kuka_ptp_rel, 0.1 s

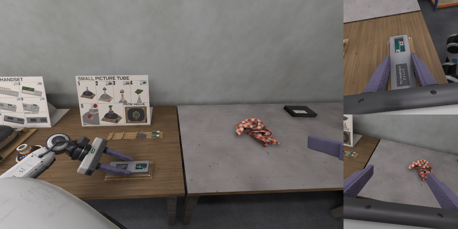R joints 49 67 -10 142 -97 78 30, 426 -186 370, 70 46 -54, 56 -83 1, 128. L joints -40 40 35 114 -79 74 -76, 309 331 39, 38 -69 -62, -87 -48 0, 49. Torso joints 347. Base. Head 27 39. Camera 146 39 548, 69 35 -63, 45 -89 0

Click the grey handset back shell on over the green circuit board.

R: PTP_REL {A1 0.18, A2 -0.14, A3 -0.22, A4 -0.06, A5 -0.10, A6 0.10, A7 0.02}
L: PTP_REL {A1 0.16, A2 -0.04, A3 -0.34, A4 -0.35, A5 -0.10, A6 -0.10, A7 -0.29}
L: GRIP(40.1)
